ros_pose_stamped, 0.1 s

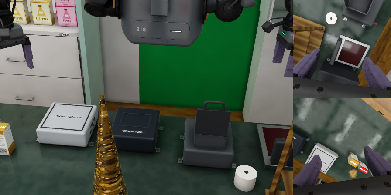R 535 -379 459, 4 4 -100, 70 -72 0, 94. L 326 417 415, 6 -4 -100, -98 -17 -5, 94. Camera 1388 130 960, -83 -12 -55, -14 99 0
right_pose: {position: {x: 0.5352, y: -0.3785, z: 0.4587}, orientation: {x: -0.926, y: -0.376, z: -0.028, w: 0.011}}
right_gripper: {position: 0.0940}
left_pose: {position: {x: 0.3259, y: 0.4170, z: 0.4146}, orientation: {x: -0.765, y: 0.643, z: -0.036, w: 0.003}}
left_gripper: {position: 0.0940}

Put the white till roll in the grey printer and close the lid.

right_pose: {position: {x: 0.5353, y: -0.3786, z: 0.4587}, orientation: {x: -0.926, y: -0.376, z: -0.028, w: 0.011}}
left_pose: {position: {x: 0.3359, y: 0.4135, z: 0.3996}, orientation: {x: -0.794, y: 0.605, z: -0.057, w: 0.015}}
